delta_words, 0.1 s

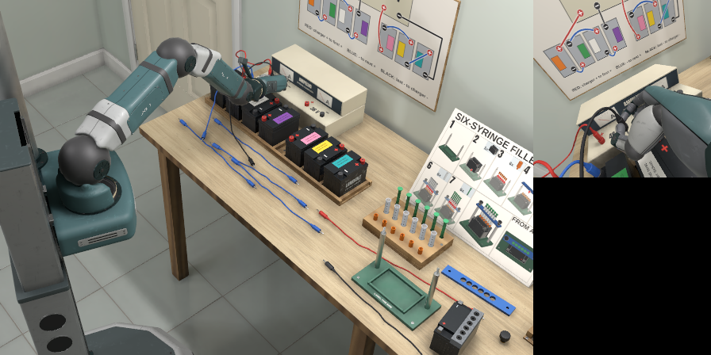R 40 1302 1856, -8 44 90, 100 7 6, 0, tips 18 35 105, 19 55 108, 7 45 63. Base. Camera 2226, 1 68 73, 100 -2 0

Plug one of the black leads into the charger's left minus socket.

R right 25 down 13 away 28 tipaway 2 cw 2 tipleft 3 close 1t502517491i504483488m500500500 B500500500
